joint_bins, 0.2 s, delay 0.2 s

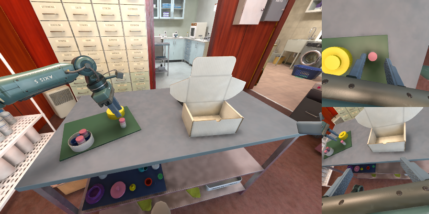R joints -5 68 70 143 -67 94 28, 282 -298 261, 68 41 -60, 41 -90 -15, 110. L joints 97 46 -89 88 -74 80 -34, 528 185 105, 8 -33 -94, -97 -24 0, 42. Torso joints 271. Base. Head 0 34. Camera 118 0 407, 83 0 -57, 0 -100 0

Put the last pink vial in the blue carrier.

128 128 128 128 128 128 128 255 121 127 126 127 124 121 126 82 128 128 128 128 128 128
